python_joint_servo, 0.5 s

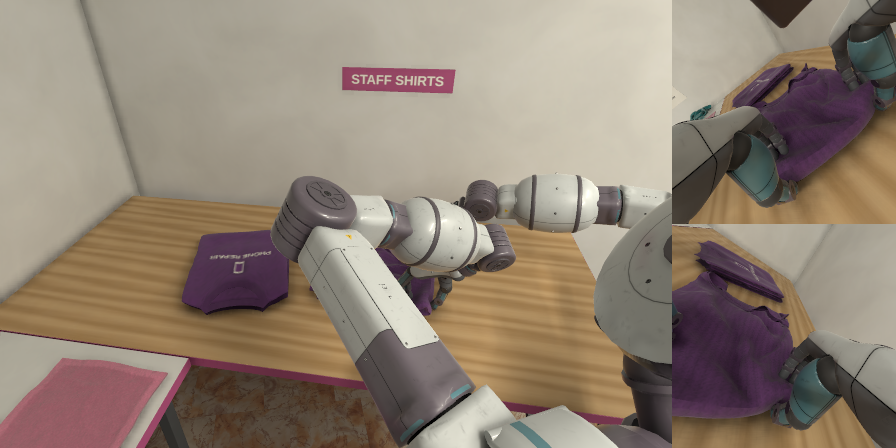R joints 130 42 -100 94 -101 41 -163, 871 -82 829, 9 5 -99, 75 65 10, 43, tips 21 26 154, 30 89 155, 6 89 155. L joints 144 16 -115 111 75 -101 144, 693 6 825, 5 8 -100, -61 -79 -10, 45, tips 22 -26 153, 30 -91 155, 6 -91 155. Torso joints 276. Base. Camera -15 440 1573, 81 -24 -54, -29 -96 -2
right.servo_j([2.267, 0.733, -1.752, 1.641, -1.758, 0.707, -2.844])
right.gripper.move(0.043)
right.move_thumb(0.021, 0.026, 0.154)
right.move_index(0.030, 0.089, 0.155)
right.move_middle(0.006, 0.089, 0.155)
left.servo_j([2.514, 0.281, -2.011, 1.936, 1.303, -1.754, 2.517])
left.gripper.move(0.045)
left.move_thumb(0.022, -0.026, 0.153)
left.move_index(0.030, -0.091, 0.155)
left.move_middle(0.006, -0.091, 0.155)
torso.move(0.276)
base.move(0.000, 0.000, 0.000)

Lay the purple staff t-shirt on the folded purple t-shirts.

right.servo_j([2.267, 0.745, -1.750, 1.645, -1.750, 0.709, -2.858])
right.gripper.move(0.007)
right.move_thumb(0.023, 0.047, 0.149)
right.move_index(0.029, 0.072, 0.152)
right.move_middle(0.006, 0.079, 0.152)
left.servo_j([2.510, 0.271, -2.003, 1.935, 1.309, -1.759, 2.525])
left.gripper.move(0.000)
left.move_thumb(0.024, -0.055, 0.147)
left.move_index(0.030, -0.069, 0.150)
left.move_middle(0.006, -0.076, 0.152)
